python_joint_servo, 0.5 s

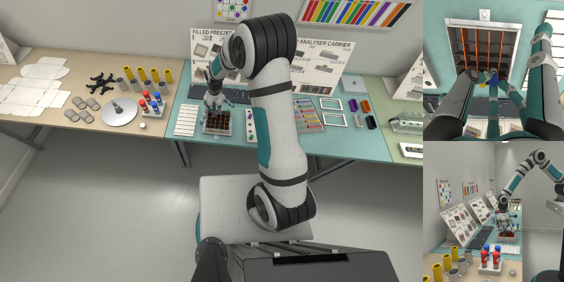R joints -15 41 102 0 38 -15, 578 143 86, -1 0 -100, 87 50 -1, 16, tips 0 -16 147, 102 -33 139, 10 13 146, -10 13 147, -102 -33 138. Torso joints 779. Base. Camera 6 185 855, 45 -2 -89, -5 -100 0
arm.servo_j([-0.268, 0.717, 1.774, -0.001, 0.659, -0.257])
arm.gripper.move(0.016)
arm.move_thumb(0.000, -0.016, 0.147)
arm.move_index(0.102, -0.033, 0.139)
arm.move_middle(0.010, 0.013, 0.146)
arm.move_ring(-0.010, 0.013, 0.147)
arm.move_little(-0.102, -0.033, 0.138)
torso.move(0.779)
base.move(0.000, 0.000, 0.000)

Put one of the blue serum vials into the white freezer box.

arm.servo_j([-0.268, 0.766, 1.762, -0.001, 0.620, -0.257])
arm.gripper.move(0.014)
arm.move_index(0.103, -0.033, 0.138)
arm.move_ring(-0.009, 0.013, 0.147)
arm.move_little(-0.103, -0.033, 0.138)
